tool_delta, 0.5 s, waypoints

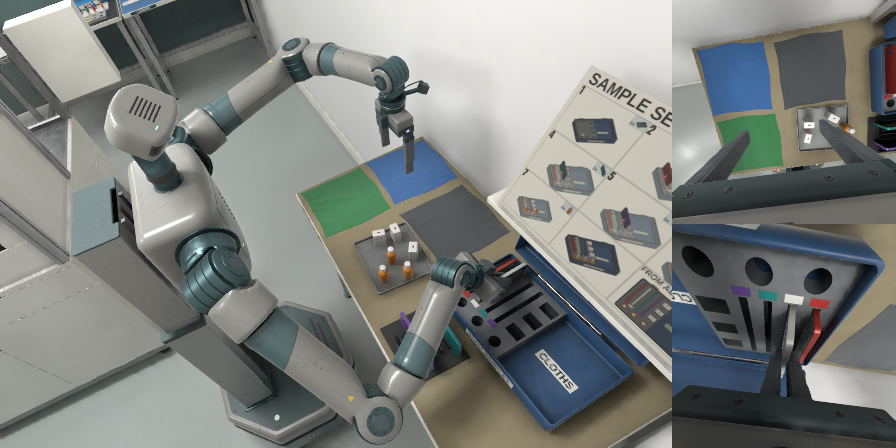R 271 994 558, 61 73 31, -46 0 89, 9. L 33 809 894, 0 100 0, 40 0 -91, 128. Base. Camera 1078, -14 77 63, 98 18 0

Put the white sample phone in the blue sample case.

R509500510500500500491 L500500500500500500500 B500500500
